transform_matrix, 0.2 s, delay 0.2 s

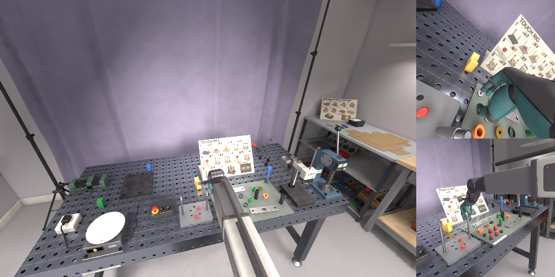R 803 49 952, -1 -2 -100, 100 -1 -1, 27, tips 15 27 122, 23 68 123, 7 69 123, -8 32 78, -18 33 70. Base. Camera 45 160 1720, 88 -11 -47, -12 -99 0
matrix: 0.014 1.000 -0.009 0.803 1.000 -0.014 -0.018 0.049 -0.019 -0.009 -1.000 0.952; gripper: 0.027; thumb: 0.015 0.027 0.122; index: 0.023 0.068 0.123; middle: 0.007 0.069 0.123; ring: -0.008 0.032 0.078; little: -0.018 0.033 0.070
base: 0.000 0.000 0.000

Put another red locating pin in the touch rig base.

matrix: 0.028 1.000 -0.006 0.769 1.000 -0.028 0.000 -0.042 0.000 -0.006 -1.000 0.936; gripper: 0.026; middle: 0.007 0.068 0.123; ring: -0.008 0.032 0.077; little: -0.018 0.033 0.071
